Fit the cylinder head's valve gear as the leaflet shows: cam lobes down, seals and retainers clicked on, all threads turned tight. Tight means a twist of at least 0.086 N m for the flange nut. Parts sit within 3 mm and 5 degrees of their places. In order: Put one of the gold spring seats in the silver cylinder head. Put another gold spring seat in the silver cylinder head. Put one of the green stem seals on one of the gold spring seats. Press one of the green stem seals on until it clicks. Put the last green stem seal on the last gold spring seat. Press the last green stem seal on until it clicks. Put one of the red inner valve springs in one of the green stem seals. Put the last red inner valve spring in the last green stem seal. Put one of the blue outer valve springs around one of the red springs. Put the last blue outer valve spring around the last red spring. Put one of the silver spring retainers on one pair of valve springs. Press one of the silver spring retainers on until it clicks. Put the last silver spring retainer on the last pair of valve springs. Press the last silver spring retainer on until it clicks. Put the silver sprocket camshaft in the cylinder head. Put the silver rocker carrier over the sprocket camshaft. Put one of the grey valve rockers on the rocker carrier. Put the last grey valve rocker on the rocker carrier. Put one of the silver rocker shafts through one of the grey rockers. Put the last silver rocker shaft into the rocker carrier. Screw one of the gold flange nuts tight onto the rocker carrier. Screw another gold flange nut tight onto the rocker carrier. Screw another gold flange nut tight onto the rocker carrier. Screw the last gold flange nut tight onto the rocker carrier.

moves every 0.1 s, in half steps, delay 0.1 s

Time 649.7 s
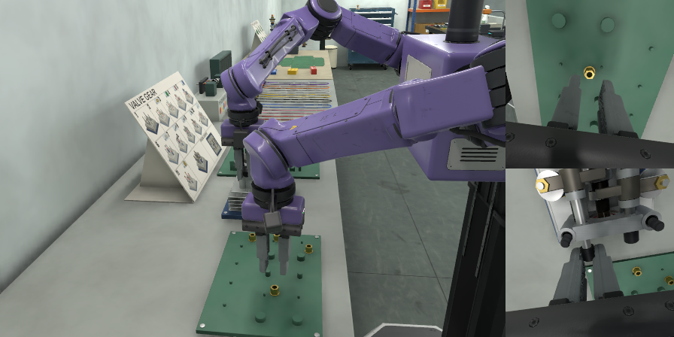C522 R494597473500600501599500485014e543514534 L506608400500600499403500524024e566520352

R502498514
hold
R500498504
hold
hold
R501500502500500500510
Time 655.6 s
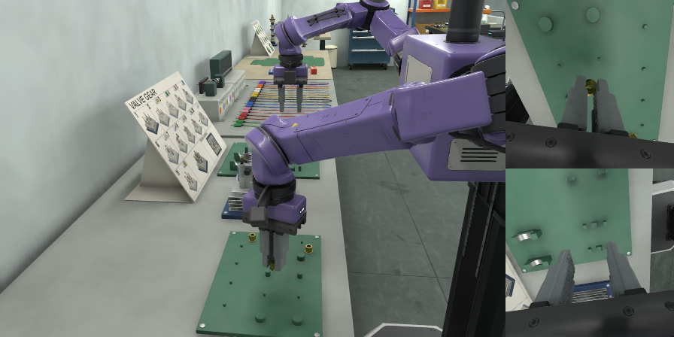C522 R526580554500600501599500485040e594516602 L506605403499600500411499545012e566521352

L503460573501394497500e467420562
L503468584502386499500e464418574
L504472587502384499500e466418584
R500498500 L505474589500384500500e469420591
L505474589500384500500e474426598
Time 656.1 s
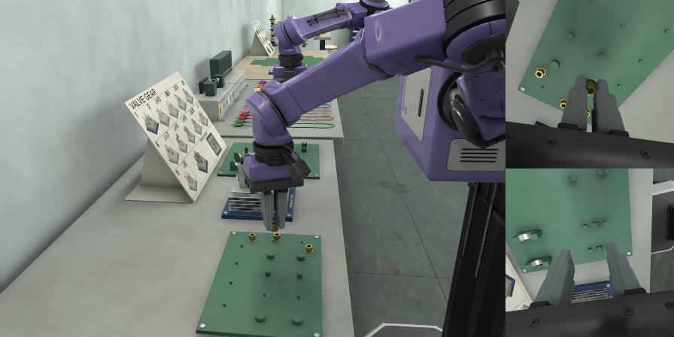C522 R526580554500600501599500485040e594516602 L507596420500600500406500467012e560504365

L503474590500386500500
L503474590503384501500
L503474590503384501500
L505474589503384501500e506450612
L505474589500384500500e510458611
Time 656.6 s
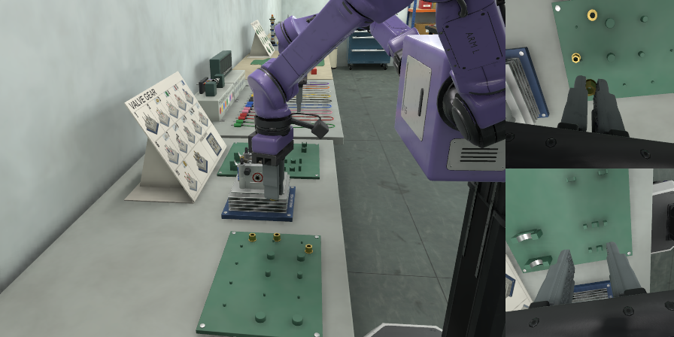C522 R526580554500600501599500485040e594516602 L508591439500600499466499406012e557488389

L503474590500384500500
L503474590503386501500
L503476590503386501500
L505478589501386502500
L505482589500384500500e529496605
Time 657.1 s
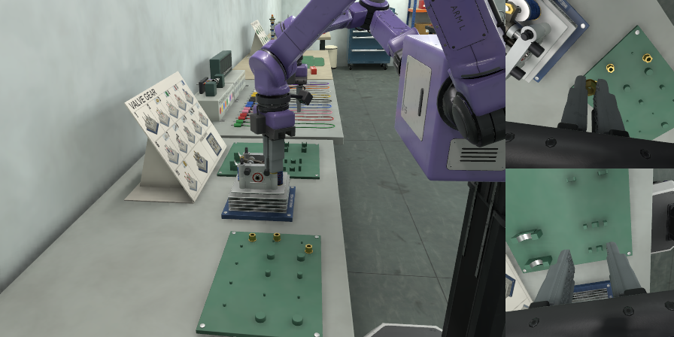C522 R526580554500600501599500485040e594516602 L509585459500600500551500414012e561480415

L505488589502386499500e520506589
L503494584502394499500e504512561
L503498573503408501500e492514538
L502504547501440502500e485512515
L500508522501470502500e485508500
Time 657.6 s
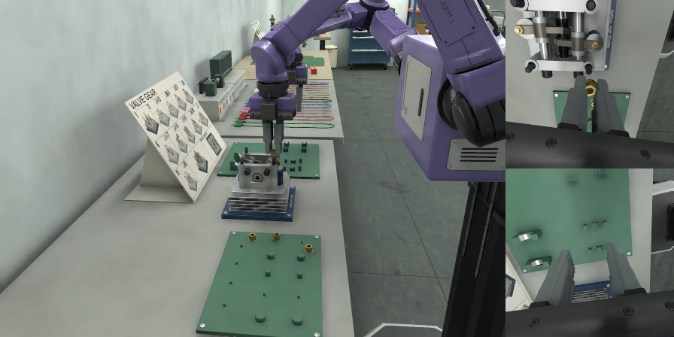C522 R526580554500600501599500485040e594516602 L510583477500600500597500477012e564481433

L500508506
L500506500
hold
hold
hold
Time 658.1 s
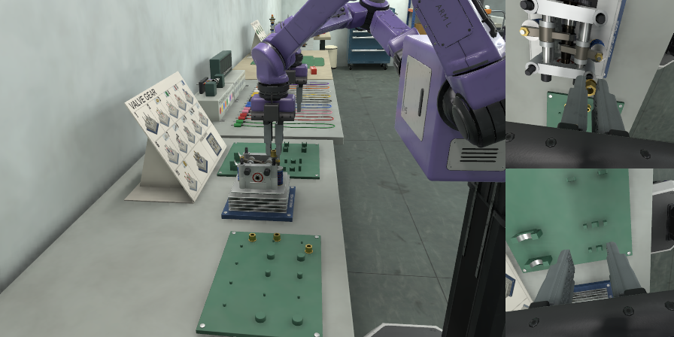C522 R526580554500600501599500485040e594516602 L510585479500600500599500484012e562482433

L499504498
L499506498
L499510498
L500512500
L500514500
L500516500
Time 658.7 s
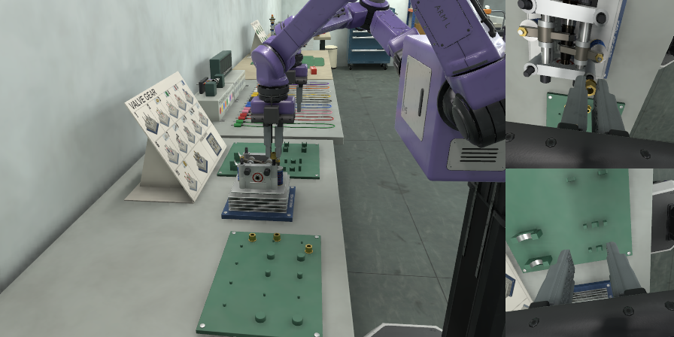C522 R526580554500600501599500485040e594516602 L510586479500600500599500484012e562482434

L499514498
L501512497
hold
hold
hold
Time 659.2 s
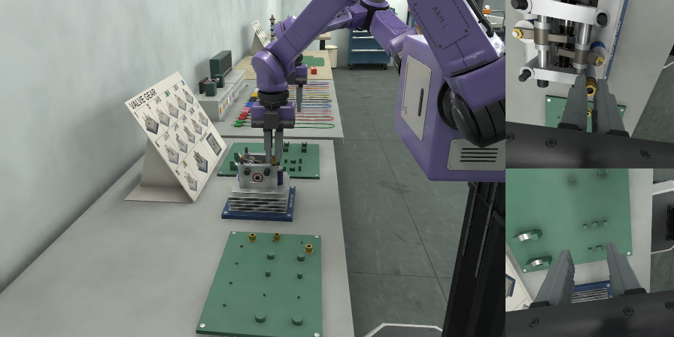C522 R526580554500600501599500485040e594516602 L510589479500600500599500484012e561483434

L500502500500534500500
L500502500500572500500
L502502499499610498500e459512450
L502502499499632498500
L502502499499642498500
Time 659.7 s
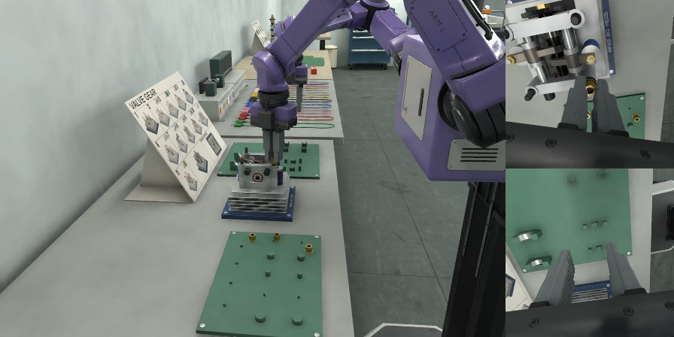C522 R526580554500600501599500485040e594516602 L510589479500600500582500443012e557484430

L500502500499646498500e447530436
L500502500499648498500
L500502500501648497500
L500502500502648499500e448546439
L500502500502648499500
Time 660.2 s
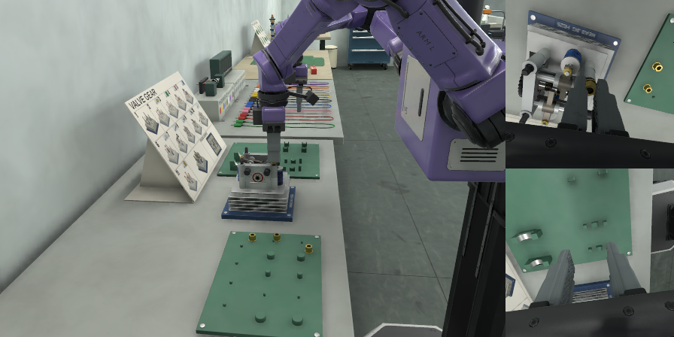C522 R526580554500600501599500485040e594516602 L510589479500600499485499401012e547490417

L500502500500648500500e453556446
L500502500500648500500
L500502500500646500500
L500502500500646500500e465560463
L500502500500648500500
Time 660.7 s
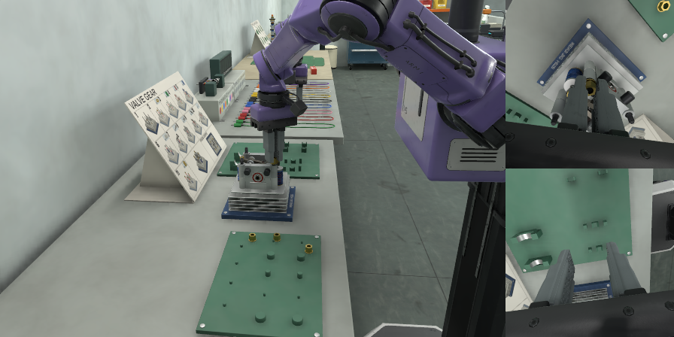C522 R526580554500600501599500485040e594516602 L510589479499600500404499471012e537501406

L500502500500648500500e469564468
L500502500500648500500
L500502500500648500500e475560478
L500502500500648500500
L500502500500646500500e480560483
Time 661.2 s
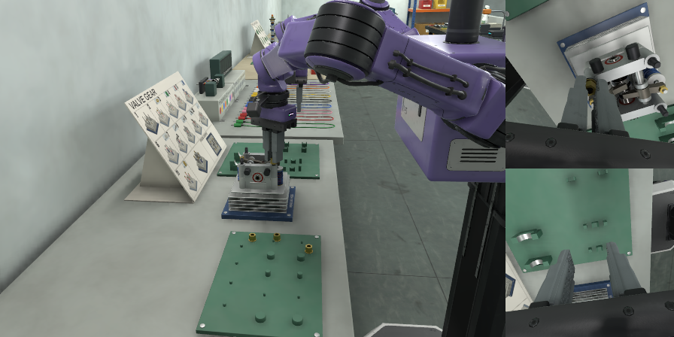C522 R526580554500600501599500485040e594516602 L510589479500600500432500574012e531514400

L502502499500646500500
L502502499500646500500e484560487
L502502499500648500500
L502502499500648500500e487560495
L502502499500648500500
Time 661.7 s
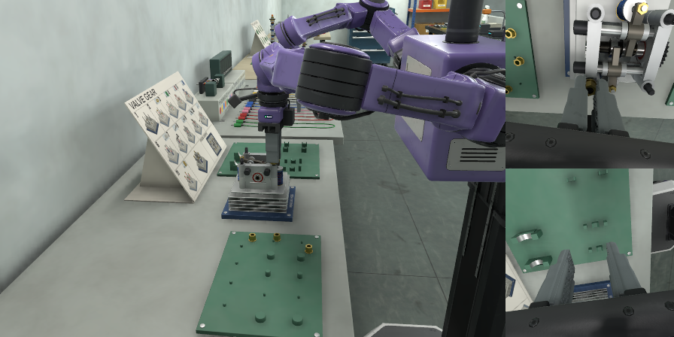C522 R526580554500600501599500485040e594516602 L510589479500600500537500593012e527526397

L502502499500648500500e490560498
L502502499500648500500
L502502499500648500500e493556505
L502502499500648500500
L500502500500638500500e496554506
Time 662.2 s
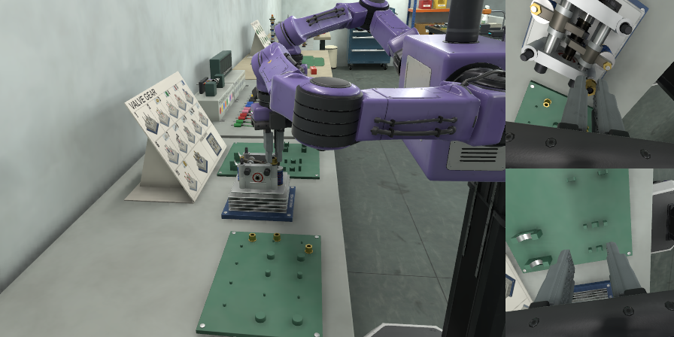C522 R526580554500600500599500485040e594516602 L510589479500600500600500507012e525538396

L500502500500596500500
L499502498500550500500
hold
hold
hold
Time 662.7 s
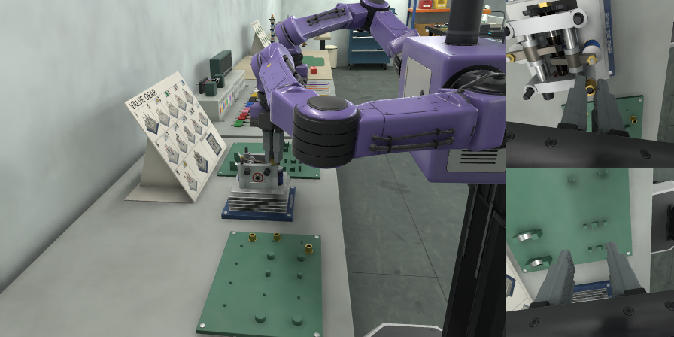C522 R526580554500600501599500485040e594517602 L510589479500600500589500454012e525545397

L499502498500494500510
L500502500500482500507
L500502500500442500500
L502500499500398500500e502464495
L502498499500368500500
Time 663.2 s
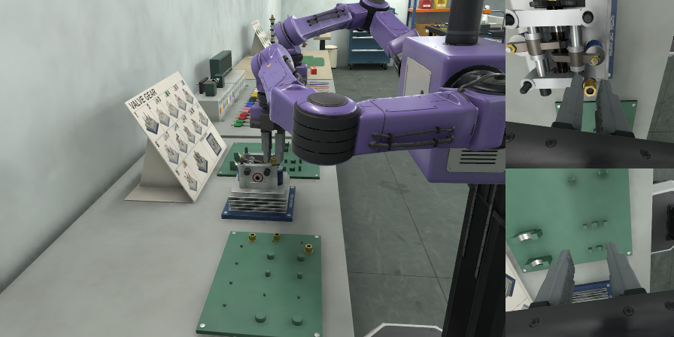C522 R526580554500600501599500485040e594517602 L510589479500600500596500473019e525544397

L502498499500358500500e504452498
L500500500500354500500
L500500500500354500500e507448501
L500498500500354500500
L500498500500354500500e510450502
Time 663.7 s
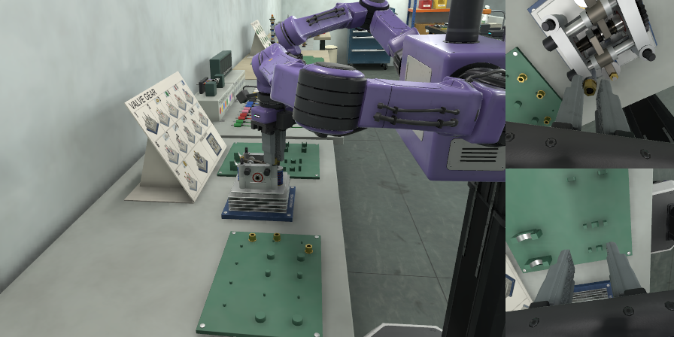C522 R526580554500600501599500485040e594516602 L510590479500600500569500573019e526533396

L500498500500354500500
L500500500500354500500
L500500500500356500500e515448509
L500498500500356500500
L500498500500354500500e517450515
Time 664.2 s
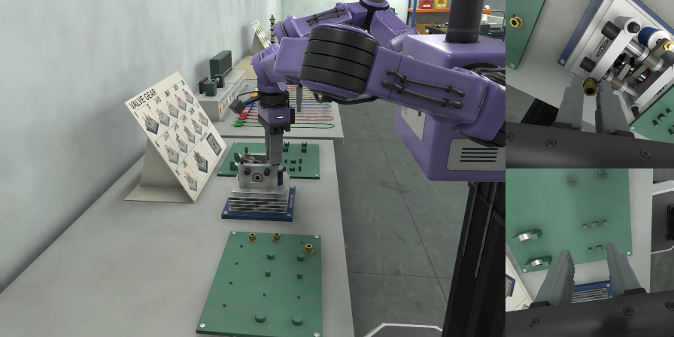C522 R526580554500600501599500485040e594516602 L510589479500600500465500594019e528520398

L500498500500354500500
L500500500500354500500e521446519
L500500500500354500500
L500498500500356500500e527446528
L500498500500356500500
